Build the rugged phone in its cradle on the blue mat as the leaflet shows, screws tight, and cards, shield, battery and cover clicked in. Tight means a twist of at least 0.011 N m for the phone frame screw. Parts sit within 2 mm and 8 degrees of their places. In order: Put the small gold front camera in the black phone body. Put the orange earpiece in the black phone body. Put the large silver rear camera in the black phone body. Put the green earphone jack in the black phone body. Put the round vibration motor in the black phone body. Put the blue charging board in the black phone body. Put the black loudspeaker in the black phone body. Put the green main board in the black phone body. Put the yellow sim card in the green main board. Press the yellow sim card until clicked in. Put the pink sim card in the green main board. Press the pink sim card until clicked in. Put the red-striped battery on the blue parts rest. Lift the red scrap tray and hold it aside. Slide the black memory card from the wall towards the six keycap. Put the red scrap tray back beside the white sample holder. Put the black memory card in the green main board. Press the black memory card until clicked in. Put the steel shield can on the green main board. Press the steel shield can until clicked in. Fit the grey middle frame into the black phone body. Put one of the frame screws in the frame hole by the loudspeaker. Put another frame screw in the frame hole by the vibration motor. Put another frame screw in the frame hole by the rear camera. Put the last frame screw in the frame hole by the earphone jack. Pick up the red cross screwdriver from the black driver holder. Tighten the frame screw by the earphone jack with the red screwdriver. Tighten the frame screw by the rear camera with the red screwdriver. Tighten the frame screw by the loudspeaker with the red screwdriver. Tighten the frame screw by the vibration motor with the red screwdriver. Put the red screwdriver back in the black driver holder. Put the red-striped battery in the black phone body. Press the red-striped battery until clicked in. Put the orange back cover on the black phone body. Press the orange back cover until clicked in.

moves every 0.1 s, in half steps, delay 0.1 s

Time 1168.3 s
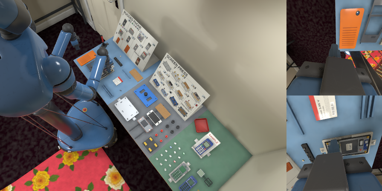C567 R432850455502600496422499438000e406796376 L367837501500600500543500410000e330799427

R496502499500500500500
hold
hold
hold
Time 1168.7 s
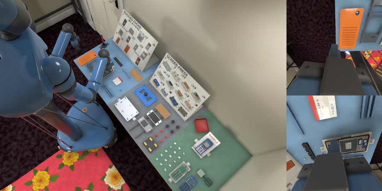C567 R432849455500600500422500438000e406797374 L367837501500600500543500410000e330799427

hold
hold
hold
hold
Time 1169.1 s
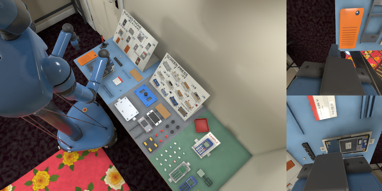C567 R432849455500600500422500438000e406797374 L367837501500600500543500410000e330799427

hold
R497486498 L503504495501498498540
R499468494 L512506489502496497540
R507458478 L524508482504494493540
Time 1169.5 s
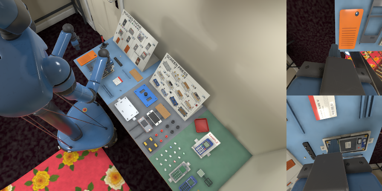C567 R432847455500600500422500438000e406797374 L368837500501600500544500410000e330799426

R516458458500498500500 L538512475504492491540
R525470435500496500500 L555516465505490489540
R533482419500496500500 L568518456505490489540
R538494407498494499500 L578520451506490492534
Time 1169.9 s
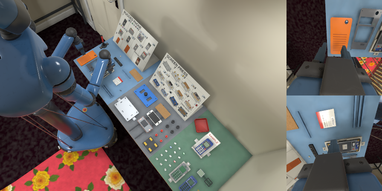C567 R437839444500600500423500437000e406798368 L379839494507600504550500413056e326799424

R539500406498494499500 L582522449506492492500
R539502406498494499500 L581522451505492489500
R538502407500494500500 L573520455505490489500
R538502407500494500500 L559518462504492491500
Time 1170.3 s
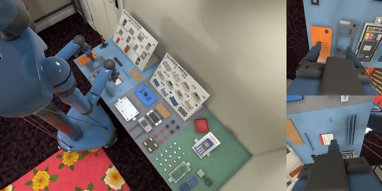C567 R447837423500600500426500433000e403800355 L397844484513599509556501417083e322799426

R539502406498494499500 L543516471504494493500
R540502404498494499500 L523518484503496495500
R541502407498494499500 L507518493
R537502412498494499500 L498512499
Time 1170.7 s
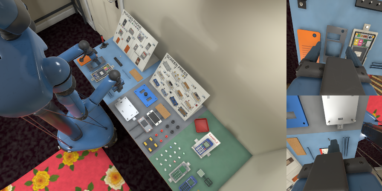C567 R456837403499600500429500430000e396800347 L405847480516598513559501419083e322799429

R533502421498496499500
R527504434498496499500
R521504447
R516504462
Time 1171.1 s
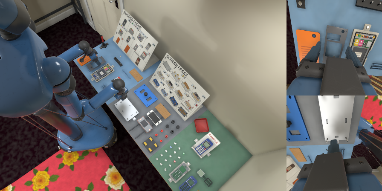C567 R463837388500600500431500427000e392799346 L405848480516598512559500419083e322799429

R508502477
R502502489
hold
hold
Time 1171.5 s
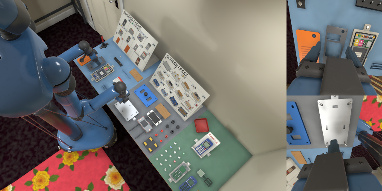C567 R465837384500600500431500427000e391799346 L405848480516598512559500419083e322799429

hold
hold
R498504496 L501504496
hold
L498502496
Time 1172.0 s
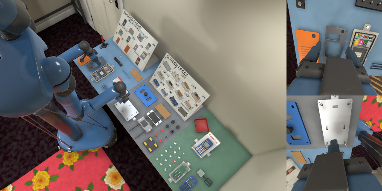C567 R465837384500600499431500427000e391799346 L406848480516598512559500419083e322799429

hold
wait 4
L497508498
L497514498
L495524497
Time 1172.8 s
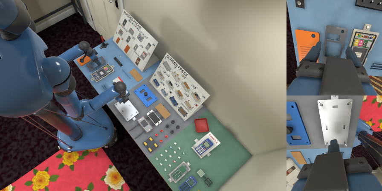C567 R465837384500600499431500427000e391799346 L405849479516598512559500419083e322799429

L496530495
L498524496
L497516498
L497510498
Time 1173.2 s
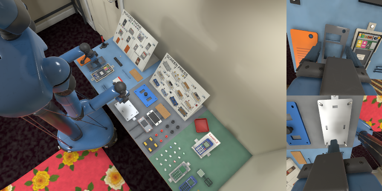C567 R465837384500600499431500427000e391799346 L405853479516598512559500419083e321799428

hold
hold
L497502498500500500488
hold
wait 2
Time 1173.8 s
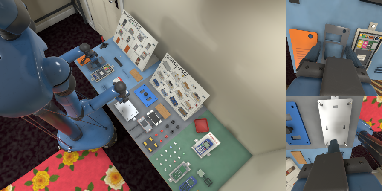C567 R465837384500600499431500427000e391799346 L405854479516598512559500419083e321799428

hold
hold
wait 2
L499488497
L501472496
